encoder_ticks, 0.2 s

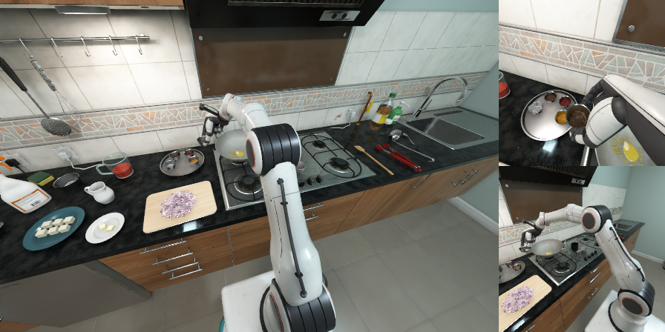R joints -1 33 71 22 48 -22, 827 151 185, -1 47 -88, 100 1 -1, 36, tips 22 27 177, 22 104 178, 9 64 89, -14 61 80, -31 60 72. Torso joints 524. Base. Head -16 42. Camera 23 133 679, 71 -21 -67, -28 -96 0
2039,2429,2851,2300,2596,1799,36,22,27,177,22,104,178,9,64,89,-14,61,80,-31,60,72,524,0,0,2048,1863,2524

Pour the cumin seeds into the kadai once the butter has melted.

2039,2429,2851,2300,2596,1799,21,23,40,175,23,91,176,9,64,89,-15,60,80,-31,60,72,524,0,0,2048,1864,2524
